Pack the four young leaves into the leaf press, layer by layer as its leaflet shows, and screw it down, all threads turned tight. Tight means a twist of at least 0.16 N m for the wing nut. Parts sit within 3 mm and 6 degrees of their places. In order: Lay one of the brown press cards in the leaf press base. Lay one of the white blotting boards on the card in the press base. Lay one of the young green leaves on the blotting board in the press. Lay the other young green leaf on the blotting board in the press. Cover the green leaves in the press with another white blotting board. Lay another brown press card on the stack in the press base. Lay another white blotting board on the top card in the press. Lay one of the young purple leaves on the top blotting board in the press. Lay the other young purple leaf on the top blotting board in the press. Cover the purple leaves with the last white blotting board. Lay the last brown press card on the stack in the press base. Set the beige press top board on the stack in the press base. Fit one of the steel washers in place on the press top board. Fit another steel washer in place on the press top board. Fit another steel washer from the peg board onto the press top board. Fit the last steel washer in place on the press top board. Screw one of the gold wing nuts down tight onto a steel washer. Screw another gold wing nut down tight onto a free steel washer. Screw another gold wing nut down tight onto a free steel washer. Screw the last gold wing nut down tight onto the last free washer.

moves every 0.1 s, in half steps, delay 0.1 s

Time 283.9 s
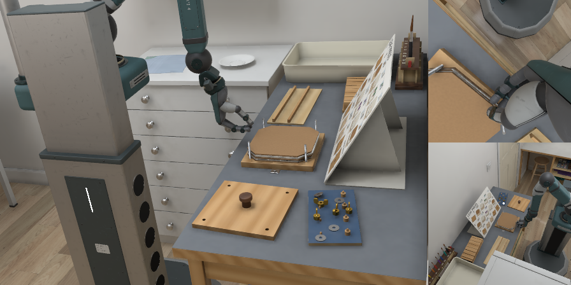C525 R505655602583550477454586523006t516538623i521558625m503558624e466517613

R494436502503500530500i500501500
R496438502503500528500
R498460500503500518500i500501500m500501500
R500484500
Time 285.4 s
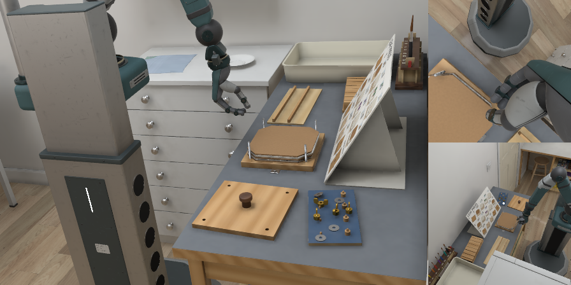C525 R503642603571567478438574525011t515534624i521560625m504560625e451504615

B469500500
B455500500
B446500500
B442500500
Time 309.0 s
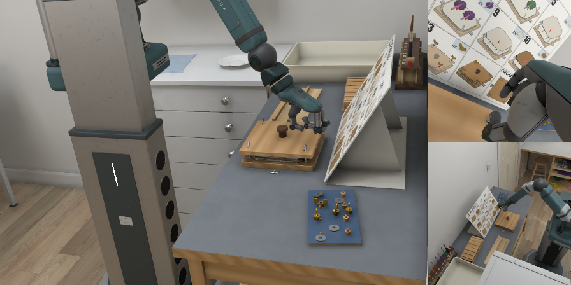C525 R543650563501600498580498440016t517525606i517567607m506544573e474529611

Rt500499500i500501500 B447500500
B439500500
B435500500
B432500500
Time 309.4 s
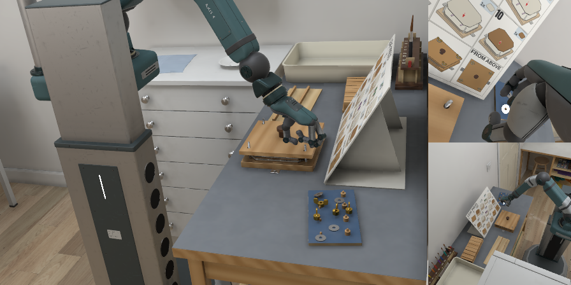C525 R536650543501600498580499440019t516524606i517571608m506544574e467529591

B434500500
B437500500
B444500500
B453500500
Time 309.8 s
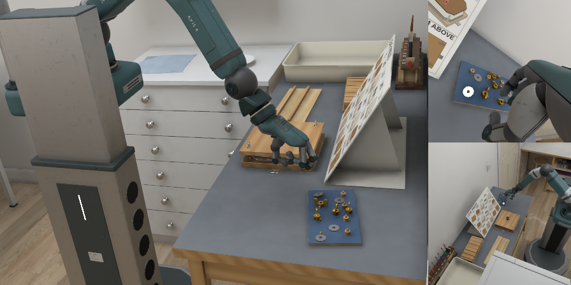C525 R527650517501600499580499440019t516523606i517571608m506544574e458529566

B465500500
B477500500
hold
hold
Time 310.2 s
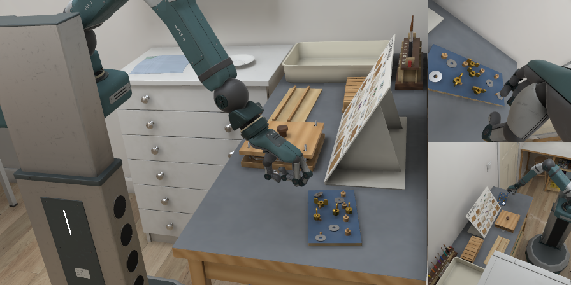C525 R521650502501600499580499440019t516523606i517571608m506544574e452529551

hold
hold
hold
hold
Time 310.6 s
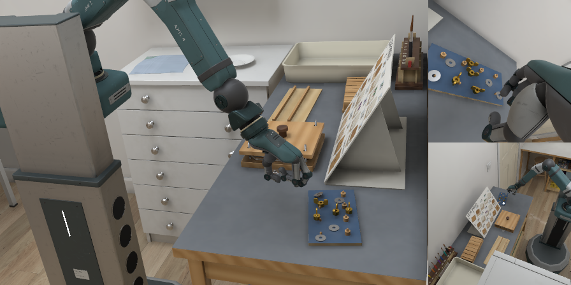C525 R521650502501600498580499440019t516523606i517571608m506544574e452529551

hold
hold
hold
R511502478502502500500
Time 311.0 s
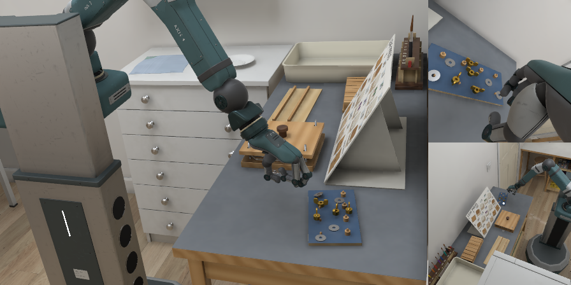C525 R521650502501600498580499440019t516523606i517571608m506544574e452529551

R524506457502506502500
R524514455
R517518467502504500500
R507512484
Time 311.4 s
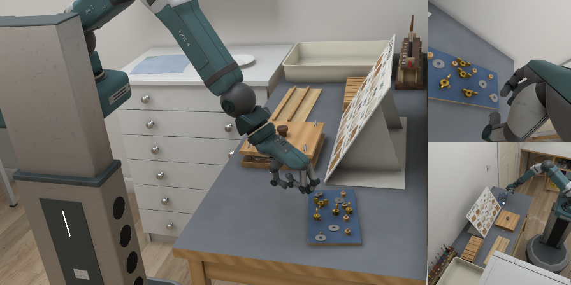C525 R525651496500600500579500438019t516523606i517571608m506544574e454533548

hold
R500500500
hold
R502498506
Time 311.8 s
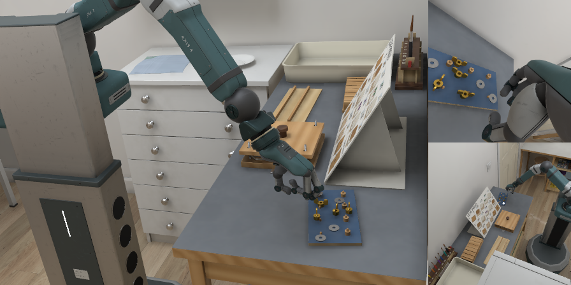C525 R526653494500600500578500437019t516523606i517571608m506544574e455536546

R513496536500494500500
R527492569500488500500
R535488587500484500500
R537488591500484500500
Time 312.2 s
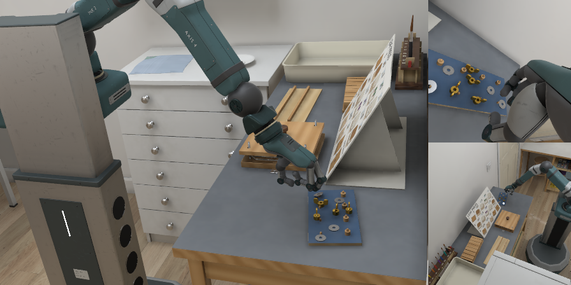C525 R529652503500600500581500442019t516523606i517571608m506544574e456534550

R535490591500484500500
R537490591500484500500
R537490593502484500500
R537490591502484500500
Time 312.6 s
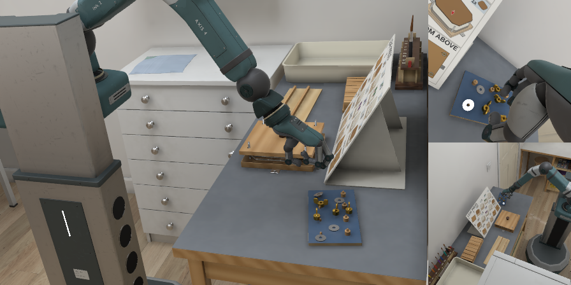C525 R537650521500600500588500452019t516523606i517571608m506544574e459531558

R531498579500486500500
R524506563500488500500
R515508539
hold
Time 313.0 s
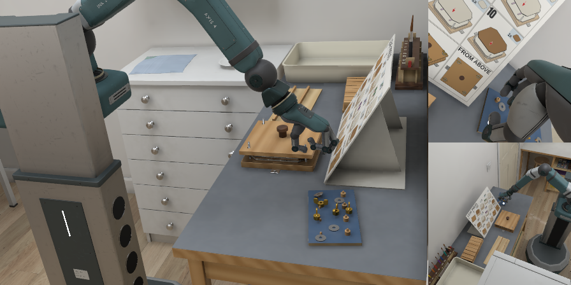C525 R542650536500600501592500461019t516523606i517571608m506544574e462530565

hold
R500500502500500500500
hold
hold
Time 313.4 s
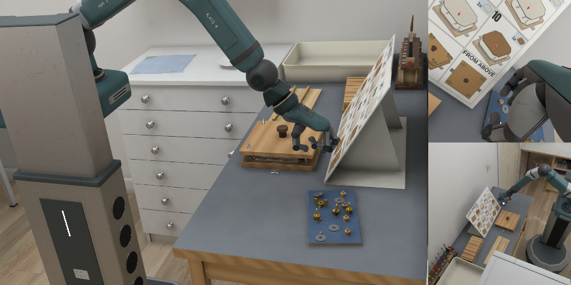C525 R543650537500600501592500461019t516523606i517571608m506544574e462530566

hold
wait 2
B497500500
B489500500
B477500500
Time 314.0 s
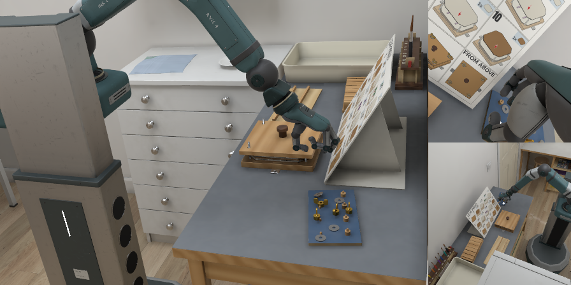C525 R543650537500600501592500461019t516523606i517571608m506544574e462530566

B465500500
B454500500
R500500500 B445500500
B438500500
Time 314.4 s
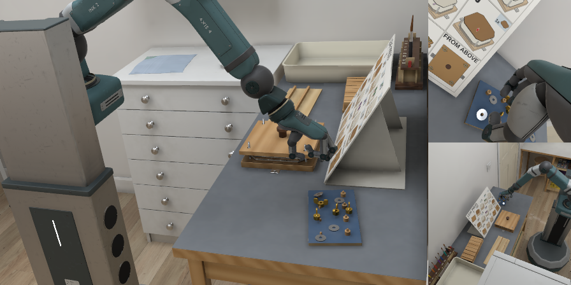C525 R538650524500600501592500461019t516523606i517571608m506544574e458530553

B434500500
B432500500
B433500500
B436500500
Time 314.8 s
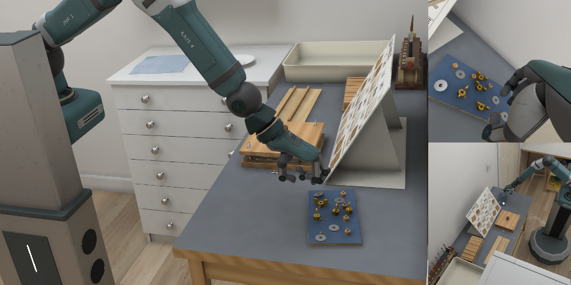C525 R529650499500600501592500461019t516523606i517571608m506544574e449530528

B441500500
B449500500
B459500500
B471500500
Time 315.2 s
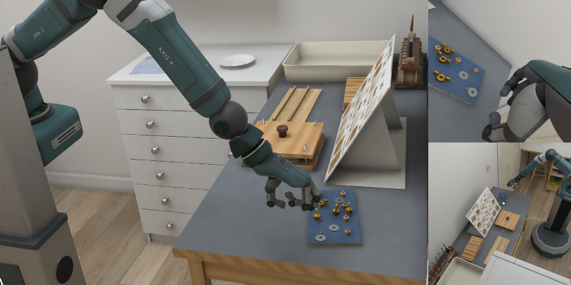C525 R521650476500600501592500461019t516523606i517571608m506544574e440530505

B484500500
hold
hold
hold
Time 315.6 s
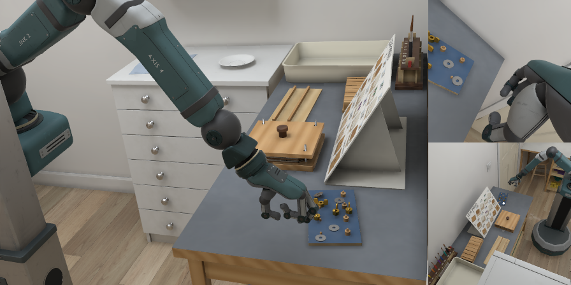C525 R518650468500600501592500461019t516523606i517571608m506544574e437530498

hold
hold
hold
R523520515500496500500
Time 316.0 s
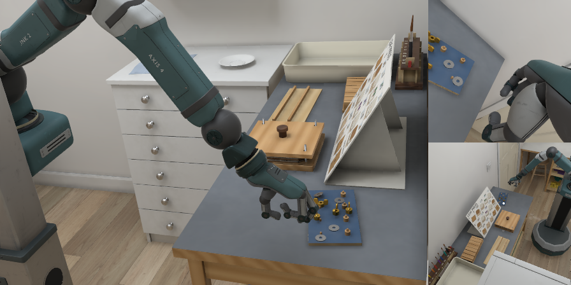C525 R518650468500600501592500461019t516523606i517571608m506544574e437530498

R547540528500492500500
R559554538500490500500
R557552538500490500500
R547548532500492500500
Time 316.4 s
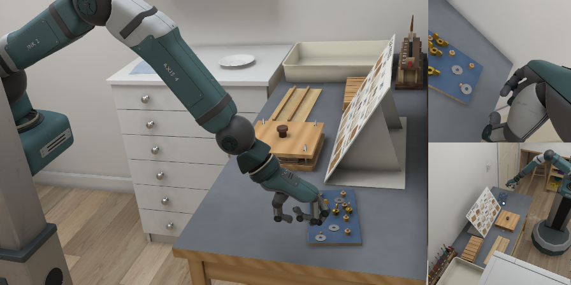C525 R526657473500600501594501465019t516523606i517571608m506544574e443538499

R535542523498494498500
R518528513498496498500
hold
hold
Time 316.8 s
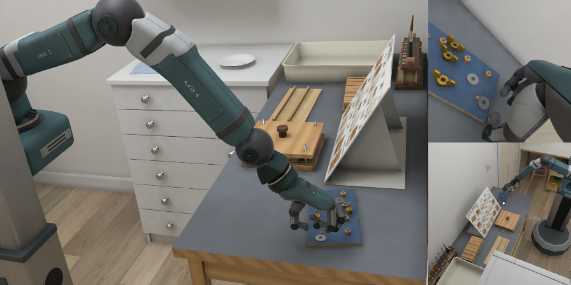C525 R533665478499600501595501469019t516523606i517571608m506544574e448548501

hold
R508514510500500500500
R513526516502498500500
R508534514
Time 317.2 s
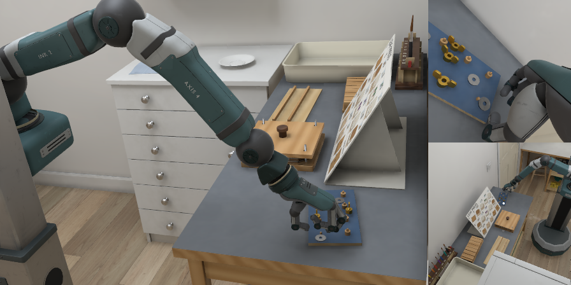C525 R534666479500600501595500470019t516523606i517571608m506544574e448549501

R504530506
R500520502
hold
R500500500
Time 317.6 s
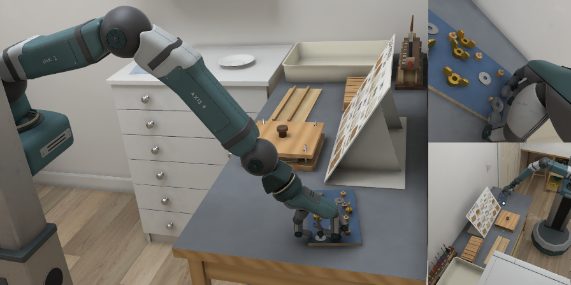C525 R535672480500600501596501470019t516523606i517570608m506544574e450554502

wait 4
R500500498
hold
hold
hold
Rt501505500i500495500
hold
Ri501495500
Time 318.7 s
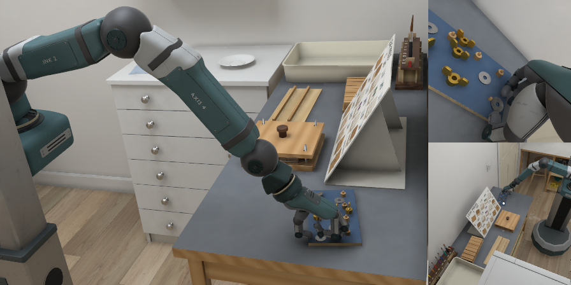C525 R535672480500600501596500470017t517524606i517569608m506544574e450554501

Ri501495500
Rt500501500i500495500
Rt500502500i500495500
Rt500503500i500495500
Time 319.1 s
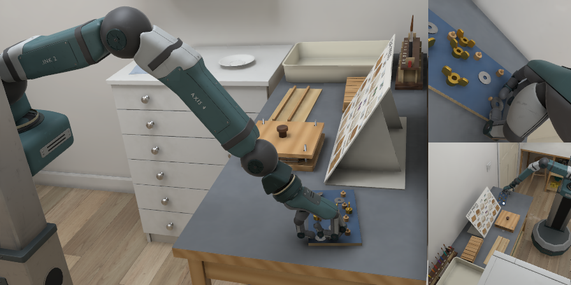C525 R535672480500600501596500470010t517529606i518563608m506544574e450554501

Ri500497500
Rt500501499i500498499
Rt501503498i501496497m500500497
R500504500
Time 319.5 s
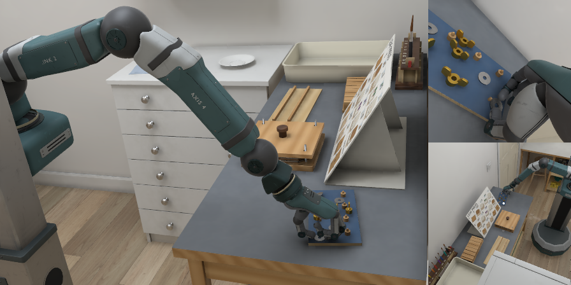C525 R535672480500600501596500470008t517529607i518561608m506544574e450554502

Rt500504498i501495498m500500497
Rm500500497
hold
R500502500m500500497
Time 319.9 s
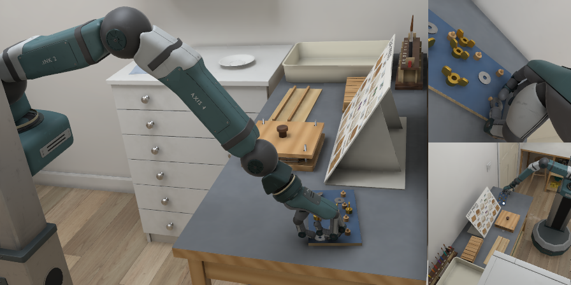C525 R535672480500600501596500470008t518530607i518562608m506544570e450554501

hold
Rm500500497
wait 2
R500486500i501494498m500501498
R500470504
